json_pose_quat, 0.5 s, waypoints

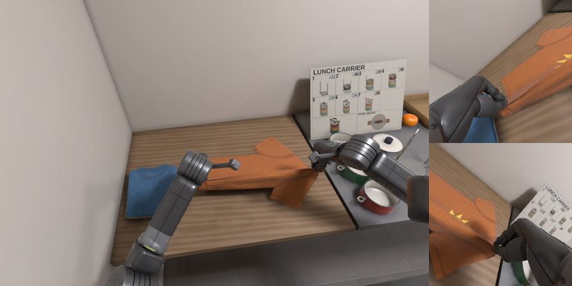R 504 -182 118, 7 -1 -100, 100 -6 7, 0, tips 15 39 125, 22 51 126, 3 48 125, -12 47 122, -27 49 110. L 529 199 118, 6 0 -100, -100 6 -6, 0, tips 14 -45 124, 22 -49 125, 6 -53 127, -12 -46 122, -28 -49 109. Base. Camera 18 216 764, 72 -8 -69, -16 -99 -4
{"right": {"position": [0.504, -0.182, 0.118], "rotation": [0.026, 0.728, 0.684, 0.022], "gripper": 0.000, "thumb": [0.015, 0.039, 0.125], "index": [0.022, 0.051, 0.126], "middle": [0.003, 0.048, 0.125], "ring": [-0.012, 0.047, 0.122], "little": [-0.027, 0.049, 0.110]}, "left": {"position": [0.529, 0.199, 0.118], "rotation": [0.023, -0.685, 0.728, -0.023], "gripper": 0.000, "thumb": [0.014, -0.045, 0.124], "index": [0.022, -0.049, 0.125], "middle": [0.006, -0.053, 0.127], "ring": [-0.012, -0.046, 0.122], "little": [-0.028, -0.049, 0.109]}, "base": [0.000, 0.000, 0.000]}

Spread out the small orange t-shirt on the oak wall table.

{"right": {"position": [0.511, -0.181, 0.144], "rotation": [0.043, 0.725, 0.687, 0.038], "thumb": [0.022, 0.084, 0.098], "index": [0.018, 0.024, 0.112], "middle": [0.006, 0.035, 0.118]}, "left": {"position": [0.532, 0.200, 0.143], "rotation": [0.038, -0.688, 0.724, -0.039], "thumb": [0.022, -0.085, 0.097], "index": [0.017, -0.024, 0.111], "middle": [0.005, -0.038, 0.119]}}
